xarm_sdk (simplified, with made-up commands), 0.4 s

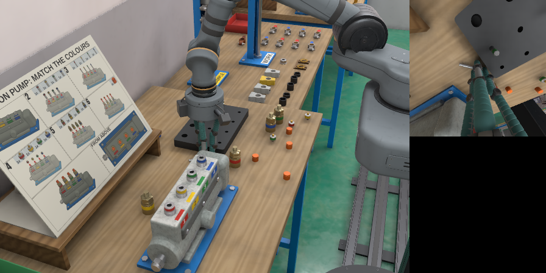R 539 6 774, 0 0 -100, 11 -99 0, 18. Base. Camera 182 950 1512, 30 -78 -56, -94 -34 -3
arm.set_servo_cartesian([539.5, 6.1, 773.8, -180.0, -0.1, 6.5])
arm.set_gripper_position(121)
base.move(0.0, 0.0, 0.0)

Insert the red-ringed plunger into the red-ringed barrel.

arm.set_servo_cartesian([539.4, 6.1, 773.9, -180.0, -0.1, 6.5])
arm.set_gripper_position(48)
